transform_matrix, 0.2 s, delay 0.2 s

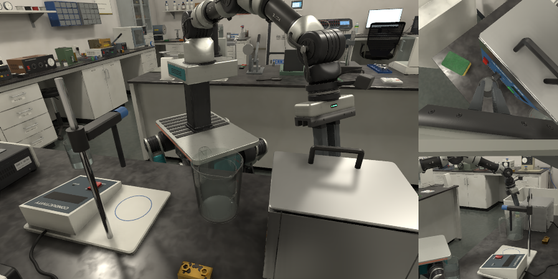R 780 -64 105, 29 -2 -96, -9 -100 0, 20. Camera 1054 -517 433, -79 42 -45, 49 87 -5
matrix: 0.953 -0.087 0.289 0.780 -0.083 -0.996 -0.025 -0.064 0.290 -0.001 -0.957 0.105; gripper: 0.020

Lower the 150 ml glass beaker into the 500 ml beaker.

matrix: 0.943 -0.166 0.289 0.739 -0.159 -0.986 -0.048 -0.088 0.293 0.000 -0.956 0.185; gripper: 0.024
